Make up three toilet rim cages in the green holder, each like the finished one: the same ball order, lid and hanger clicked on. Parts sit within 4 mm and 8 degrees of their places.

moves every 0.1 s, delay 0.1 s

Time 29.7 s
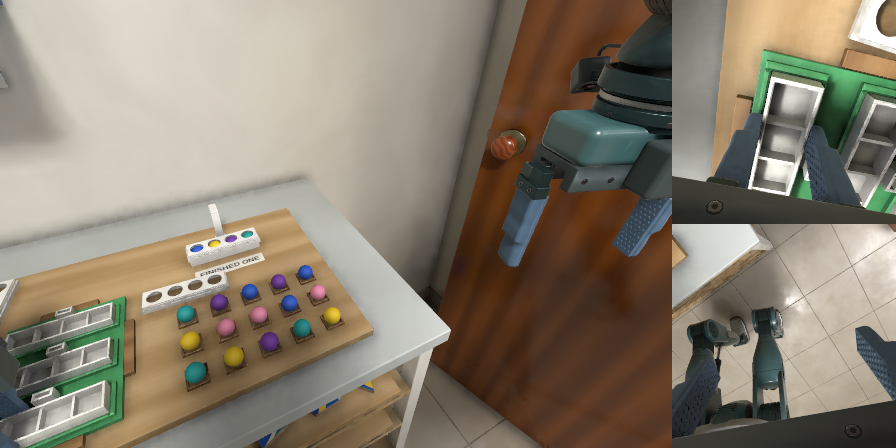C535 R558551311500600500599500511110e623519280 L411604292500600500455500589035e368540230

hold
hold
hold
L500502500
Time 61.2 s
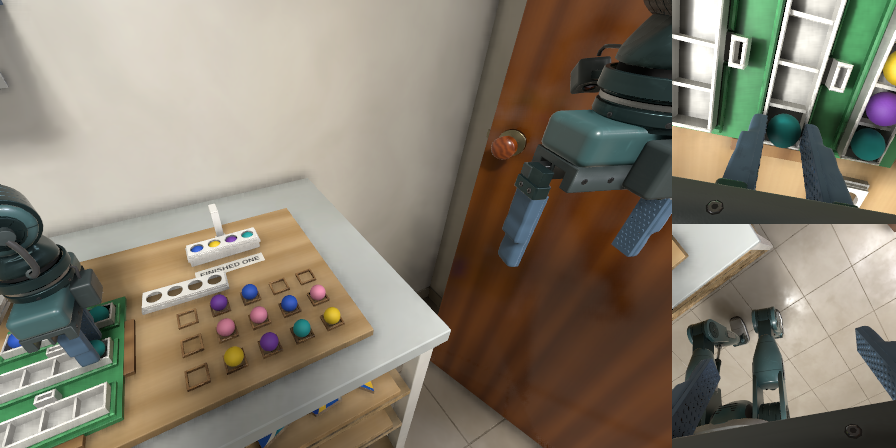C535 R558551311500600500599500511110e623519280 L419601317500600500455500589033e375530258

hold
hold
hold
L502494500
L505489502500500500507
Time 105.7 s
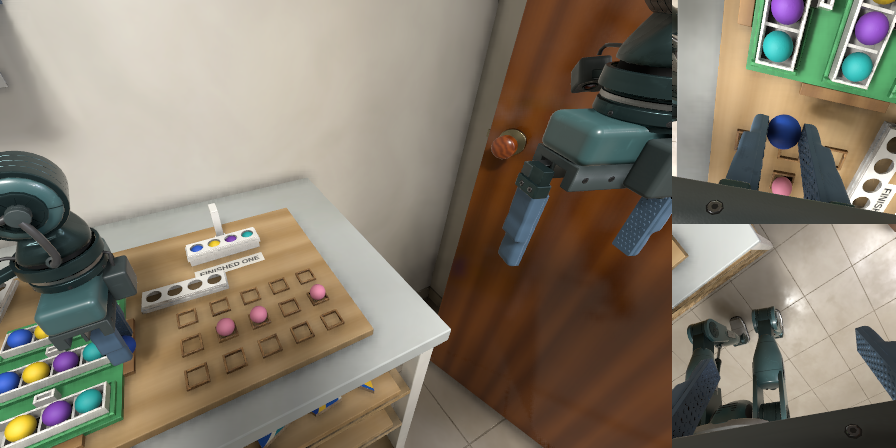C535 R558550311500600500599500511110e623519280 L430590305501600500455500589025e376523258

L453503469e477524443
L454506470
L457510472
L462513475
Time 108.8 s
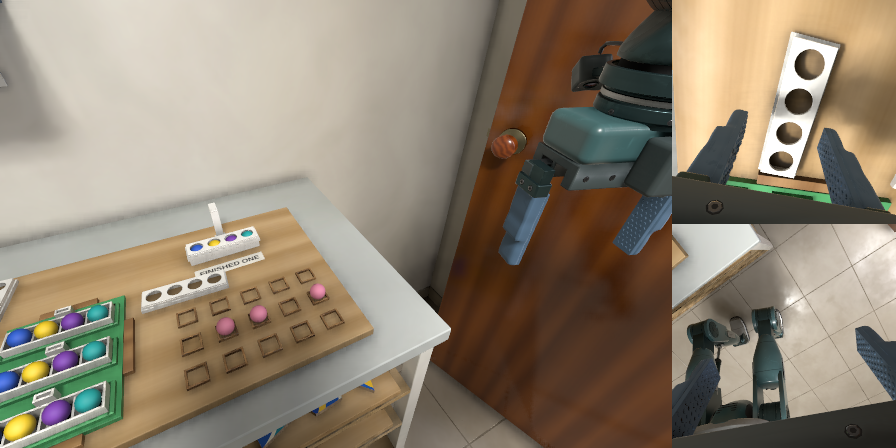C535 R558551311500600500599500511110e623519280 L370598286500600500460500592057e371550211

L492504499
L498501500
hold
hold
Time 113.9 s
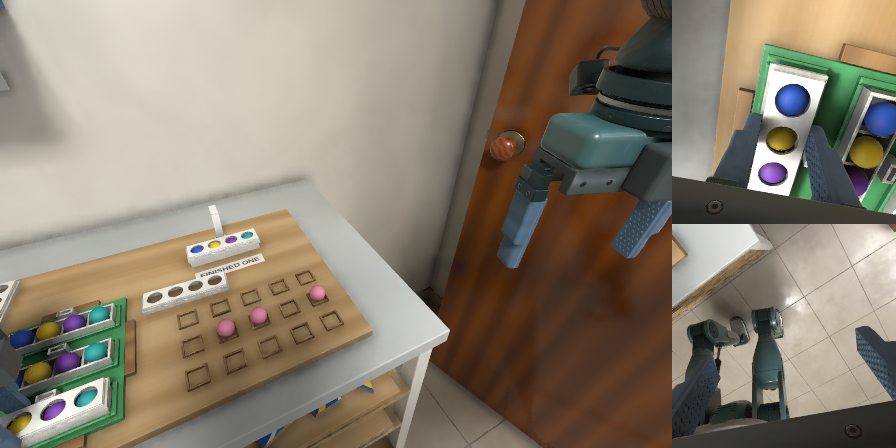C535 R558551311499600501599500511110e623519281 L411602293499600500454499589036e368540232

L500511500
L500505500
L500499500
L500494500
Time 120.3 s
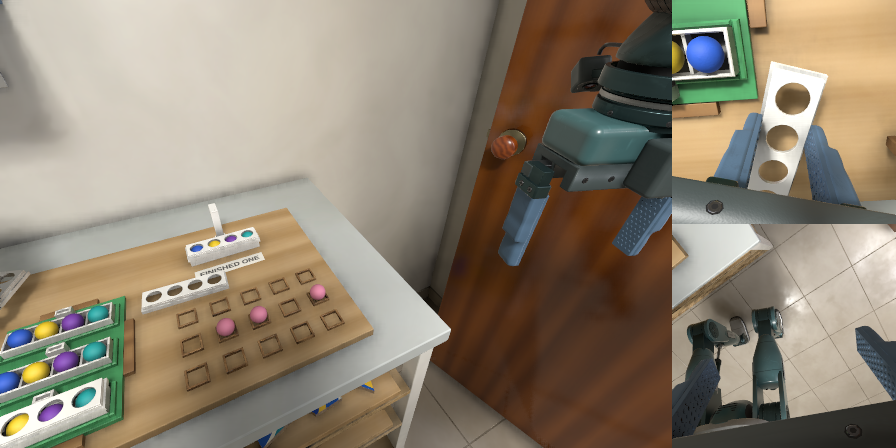C535 R558550311500600500599500511110e623518280 L373595327499600500400499495035e372533251

L530491481499534499500
L530493481500533499500
L530494481500533499500
L530496482500533500500
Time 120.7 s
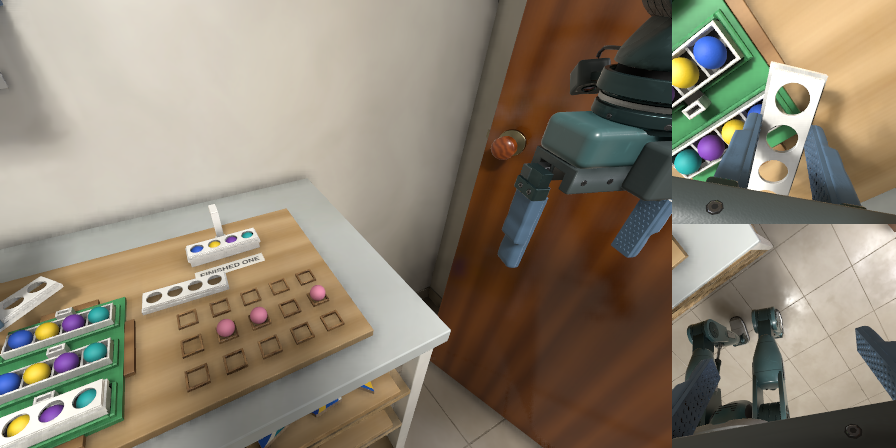C535 R558551311500600500599500511110e623519280 L387592319500600500411500545035e370534245

L530500483499533500500
L528503484499530500500
L525507485500527499500
L517511489500519499500
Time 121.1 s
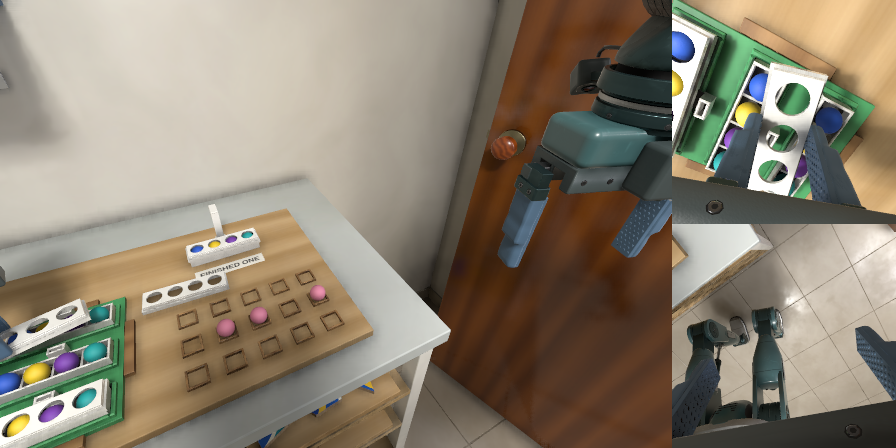C535 R558551311500600500599500511110e623519280 L399592311499600500442500581035e369535242

L510512494499511500500
L504508498500505500500
hold
hold
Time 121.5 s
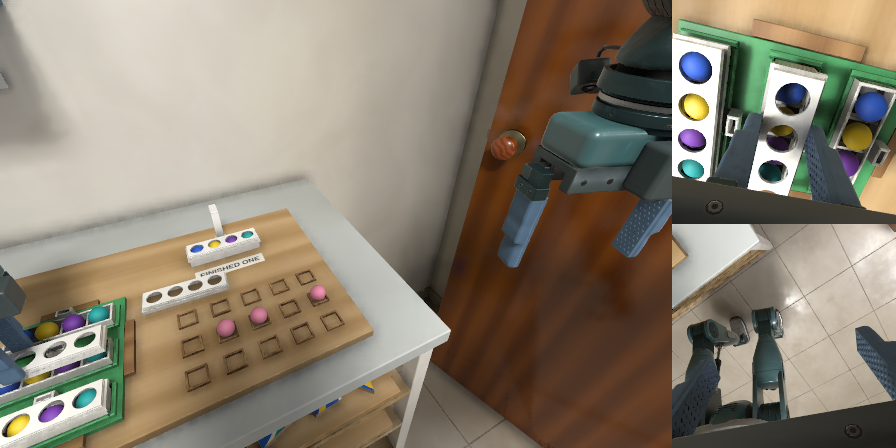C535 R558551311500600500599500511110e623519280 L403596309500600500455500590035e369536241

L500500500
L500501500
L500504500499499500500
L500507500
L500508501499500500500
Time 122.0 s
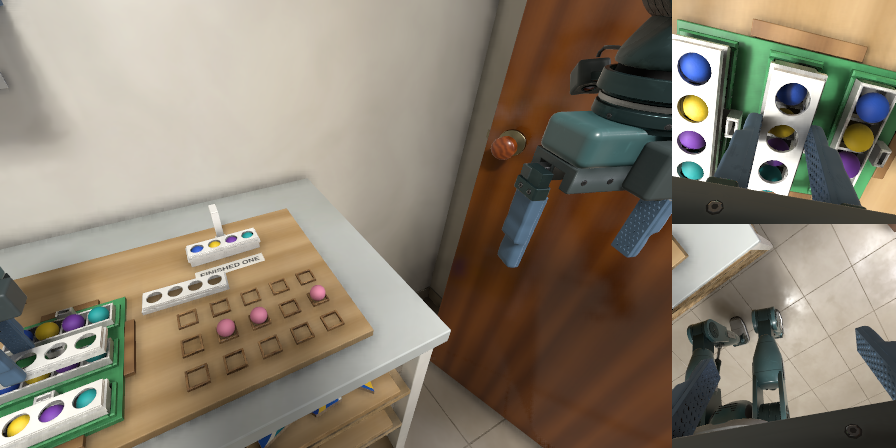C535 R558551311500600500599500511110e623519280 L403597309500600499454501589035e369536242

L500507501
L500506500
L500506499
L500508500
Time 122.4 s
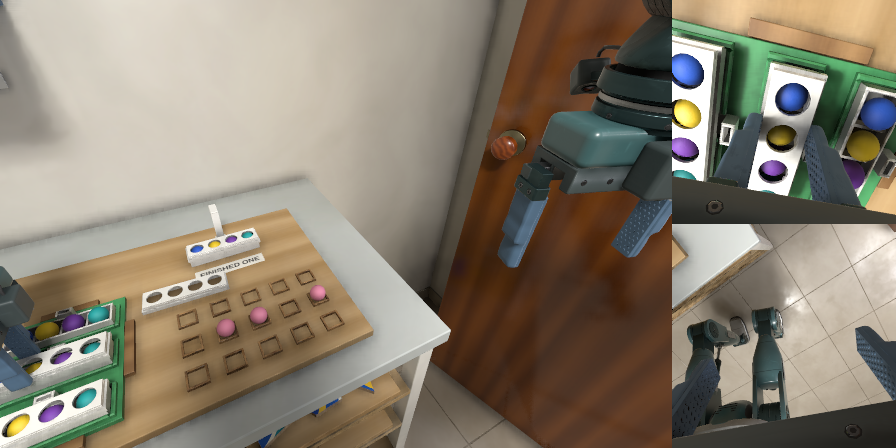C535 R558551311500600500599500511110e623519280 L403600309500600499455501589035e369537243

L500510500
L500515500e500499501
L499518500
L499517500
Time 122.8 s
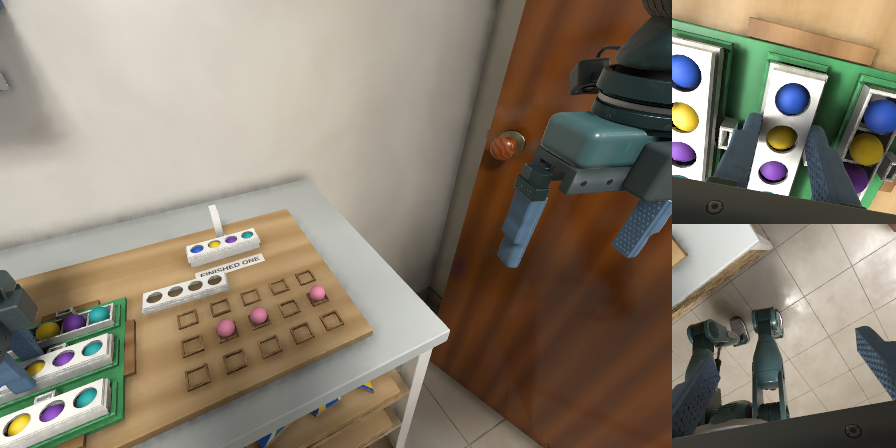C535 R558551311499600501599500511110e623519281 L403602310500600500455500589036e369536244

L499516499
L499511499
L499505499
L499499499
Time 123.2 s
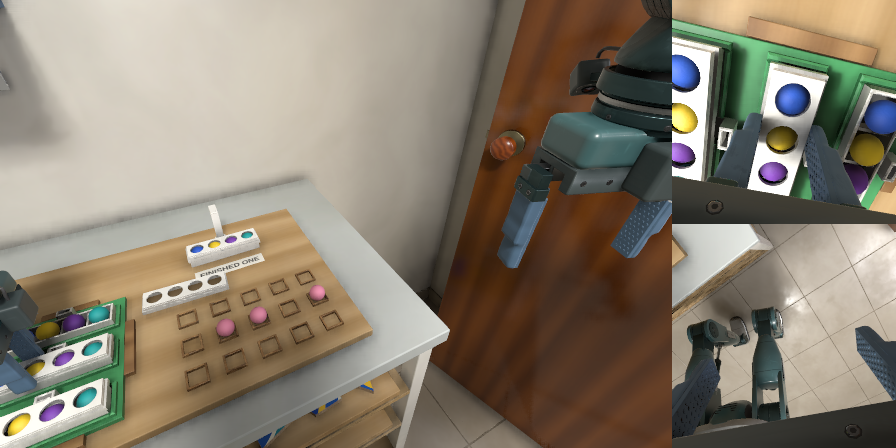C535 R558551311500600500599500511110e623519280 L403601309500600499455500589035e369536243

L499494500
L500493500
hold
hold
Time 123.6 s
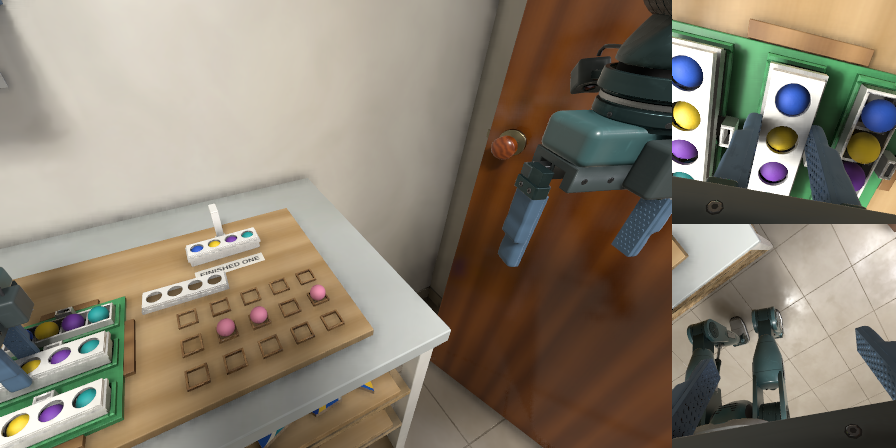C535 R558551311500600500599500511110e623519280 L403600309500600499455501589035e370536243

hold
hold
hold
L500503500
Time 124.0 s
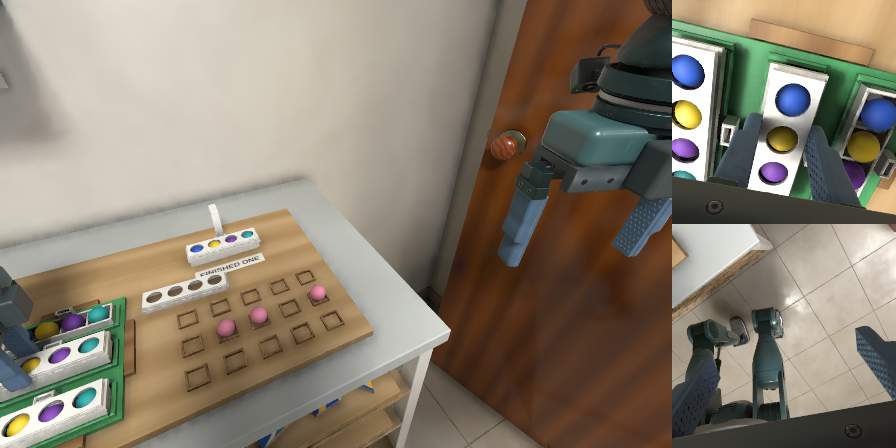C535 R558551311500600500599500511110e623519280 L403600309500600499455501589035e370536243

L500506500500500500513
L500505500
hold
hold
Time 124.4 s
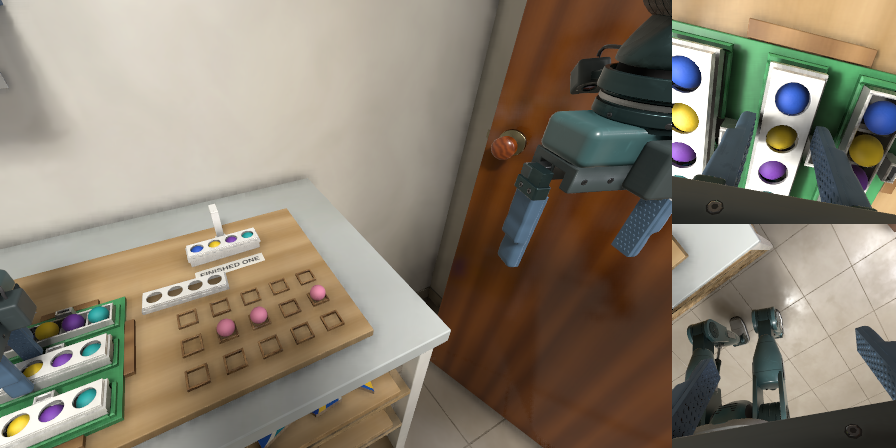C535 R558551311500600500599500511110e623519280 L403601309500600499455501589048e370536243

hold
hold
L501493501
L503486504500500500509
L512485515
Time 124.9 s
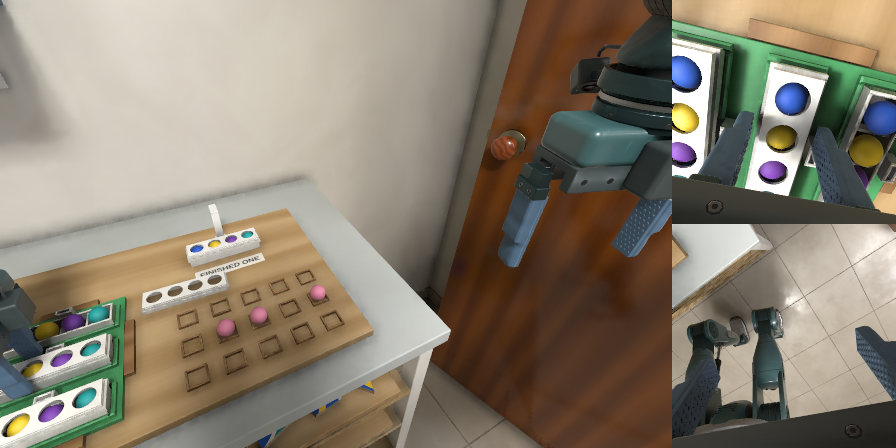C535 R558551311500600500599500511110e623519280 L404598310500600499455501589055e370536244

L521488527500501500500
L528494537e516485544
L532498543501502500500
L534502544
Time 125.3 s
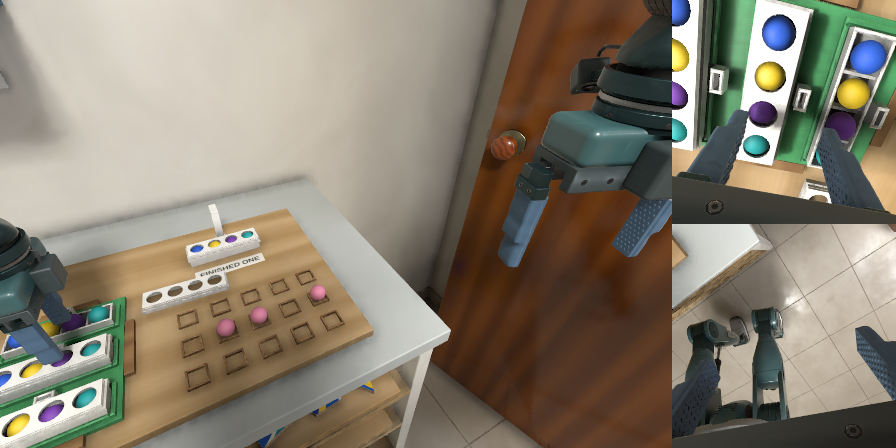C535 R558551311500600500599500511110e623519280 L413595322500600499456501590057e376530261

L534505544500501500500
L532507542500502500500
L529508537
L521509527501501499500
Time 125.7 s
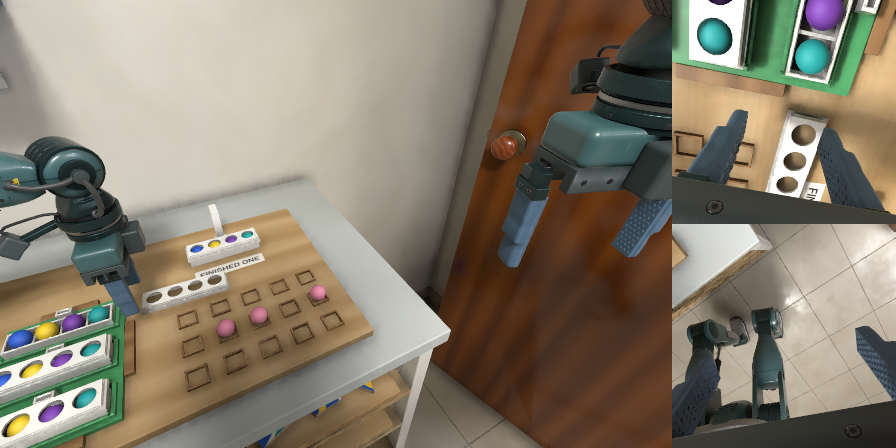C535 R558551311500600500599500511110e623519280 L428597341499600498458501591057e389530281

L513508518
L505505508
L501502502
hold
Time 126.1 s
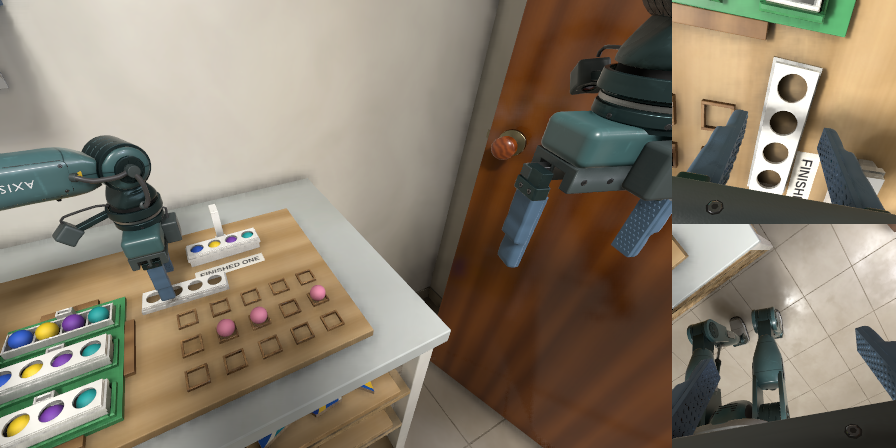C535 R558551311500600500599500511110e623519280 L433600347500600499459501591057e393532285

hold
hold
L500506500500500501500
L499512500
L499514499
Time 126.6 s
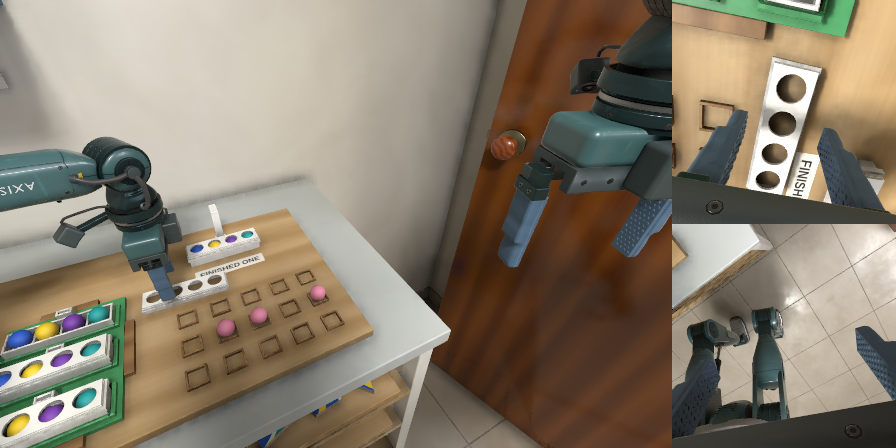C535 R558551311500600500599500511110e623519280 L433603348499600499459501591057e394533285

L500513499
L500508500
hold
L500500500
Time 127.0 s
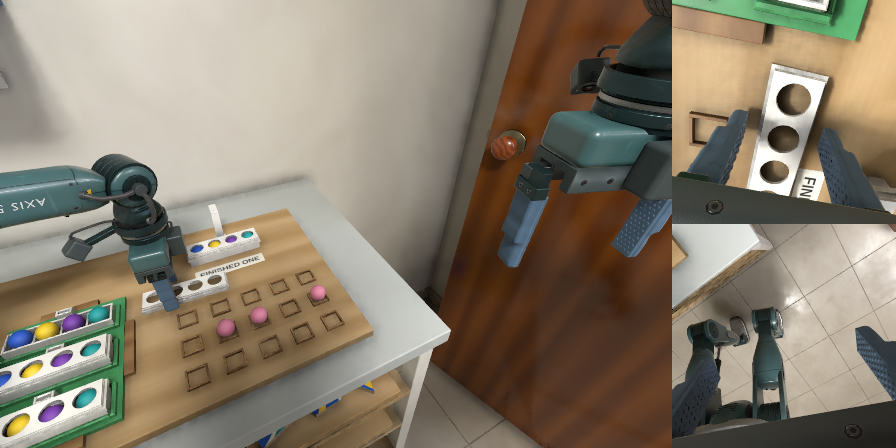C535 R558551311500600500599500511110e623519280 L432606347500600499459501591057e394534286

L500500500500500500475
L500501500
hold
hold
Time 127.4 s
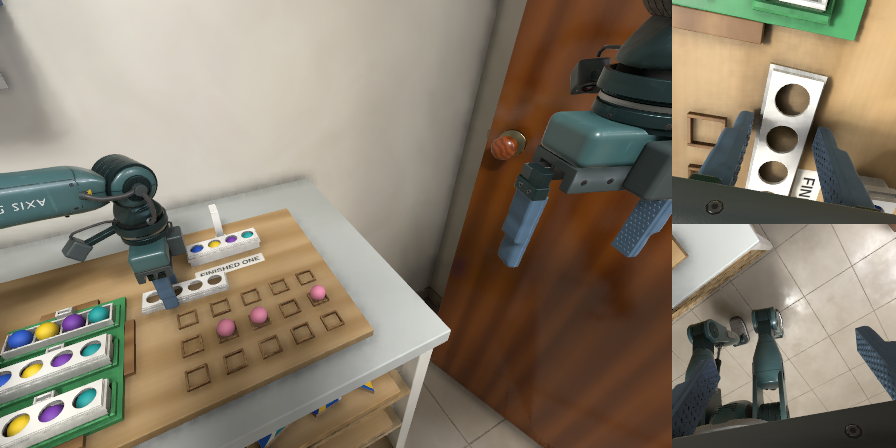C535 R558551311500600500599500511110e623519280 L432607347500600499459501591036e394535286

hold
hold
hold
L500500500500500500496
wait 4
L499492500
L497483498
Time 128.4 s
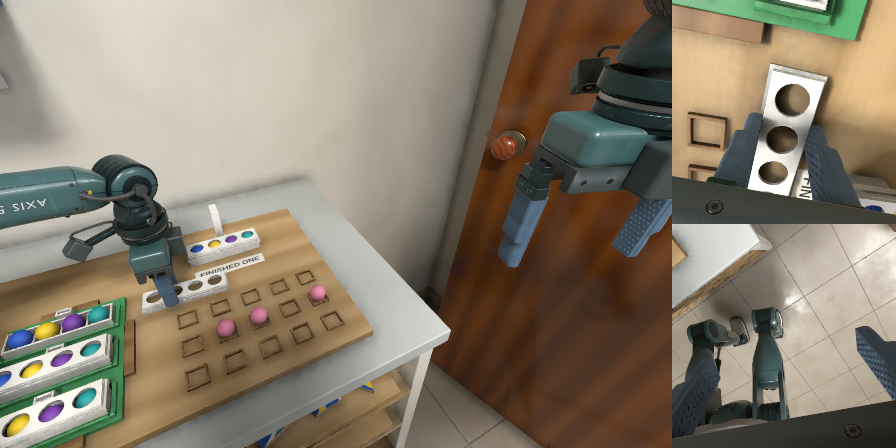C535 R558551311500600500599500511110e623519280 L432605347500600499459501591035e393534285

L487475492e490486488
L475472485500499500500
L464474478
L457480474500499500500
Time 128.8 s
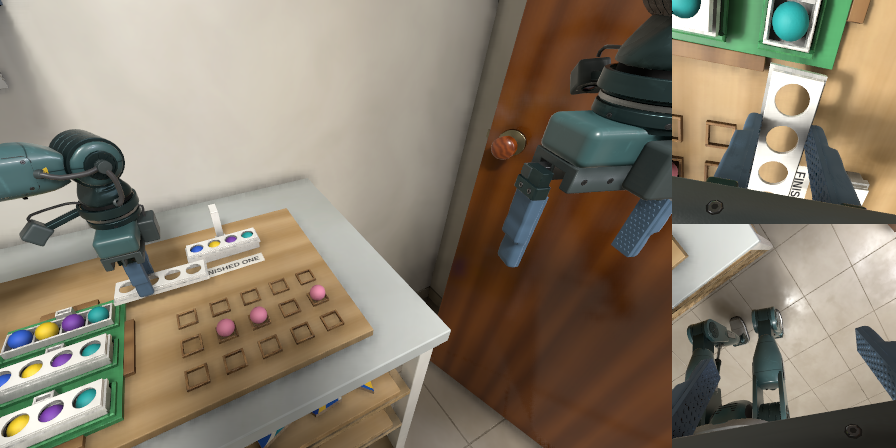C535 R558551311500600500599500511110e623519280 L422594341499600500458500591035e386529276

L454488473500498500500
L454494473
L457502474499499500500
L462508477499499500500
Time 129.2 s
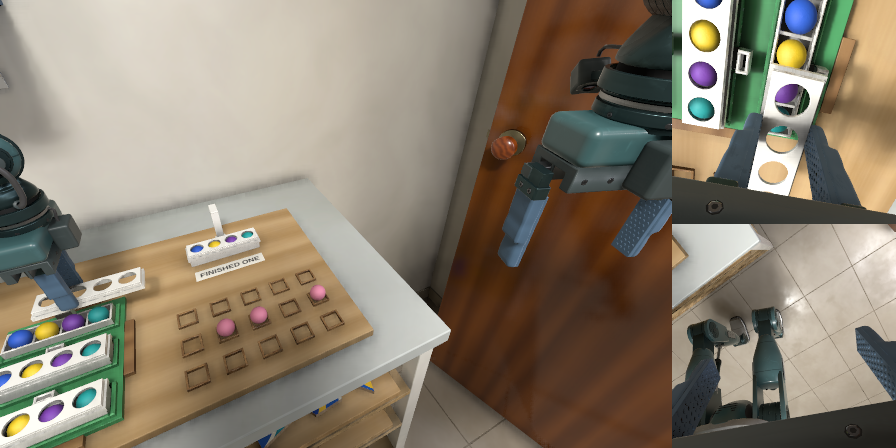C535 R558551311500600500599500511110e623519280 L403591330500600500456500590035e375531260

L474513485500499500500
L487514493
L495509497e499499497
L499503499
